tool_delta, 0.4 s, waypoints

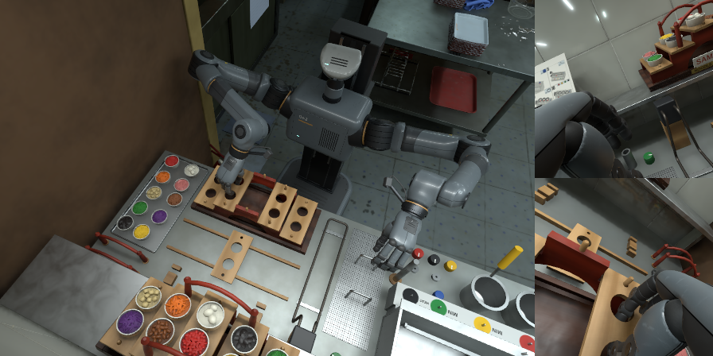R -91 978 597, 2 100 5, -63 5 -77, 10, tips 17 28 123, 25 63 125, 6 45 67, -13 41 60. L 318 848 313, -38 88 -30, 25 41 88, 36, tips 17 -20 124, 26 -73 125, 6 -73 125, -15 -73 121. Base. Camera 1869, 2 84 55, 100 -3 0

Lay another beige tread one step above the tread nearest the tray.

R500500507500500500502t500499500i500501500m500500500r500500500 L500500500500500500499t500500500i500499500m500500500r500500500
